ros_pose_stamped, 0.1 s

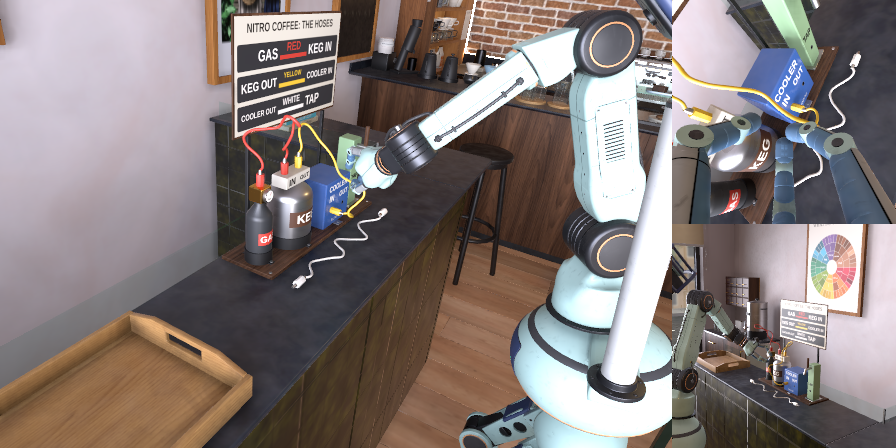R 496 37 1121, 61 -53 -58, -67 3 -74, 20, tips 0 -34 147, 9 5 147, -8 5 147. Base. Camera 100 996 1538, 37 -81 -46, -88 -46 9
pose: {position: {x: 0.4961, y: 0.0371, z: 1.1211}, orientation: {x: -0.533, y: 0.712, z: -0.448, w: 0.097}}
gripper: {position: 0.0200}
thumb: {thumb_x: 0.0000, thumb_y: -0.0339, thumb_z: 0.1468}
index: {index_x: 0.0091, index_y: 0.0054, index_z: 0.1470}
middle: {middle_x: -0.0081, middle_y: 0.0051, middle_z: 0.1470}
base: {forward: 0.0000, left: 0.0000, turn_left: 0.000}

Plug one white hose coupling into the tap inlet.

pose: {position: {x: 0.4875, y: 0.0174, z: 1.1115}, orientation: {x: -0.432, y: 0.792, z: -0.415, w: 0.121}}
gripper: {position: 0.0198}
thumb: {thumb_x: 0.0000, thumb_y: -0.0340, thumb_z: 0.1476}
index: {index_x: 0.0090, index_y: 0.0053, index_z: 0.1469}
middle: {middle_x: -0.0089, middle_y: 0.0050, middle_z: 0.1473}
